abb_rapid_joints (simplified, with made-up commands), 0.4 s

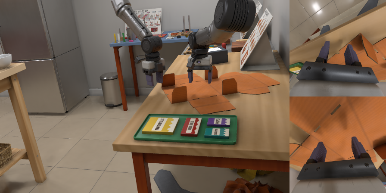R joints -22 22 -73 100 -15 -72 30, -33 -42 67, -1 3 -100, -74 67 3, 72. L joints -56 16 -43 91 -36 -46 -11, -190 103 57, -4 -2 -100, 97 25 -4, 44. Torso joints 640. Base. Camera -660 -1096 469, 30 89 -35, 92 -36 -12
T_ROB_R: MoveAbsJ [-21.7,21.8,-73.3,99.8,-14.6,-72.0,30.5], v10, fine, tool0;
T_ROB_R: g_MoveTo 72.3;
T_ROB_L: MoveAbsJ [-55.7,15.6,-43.0,91.5,-35.5,-45.9,-10.7], v10, fine, tool0;
T_ROB_L: g_MoveTo 44.4;
Set_torso [640.1];
Set_base [0.0,0.0,0.0];

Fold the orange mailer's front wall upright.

T_ROB_R: MoveAbsJ [-10.2,21.1,-80.2,94.6,-6.8,-72.5,7.8], v150, fine, tool0;
T_ROB_R: g_MoveTo 83.8;
T_ROB_L: MoveAbsJ [-48.8,15.9,-52.5,84.5,-38.5,-49.4,-27.1], v100, fine, tool0;
Set_base [0.0,0.1,0.0];
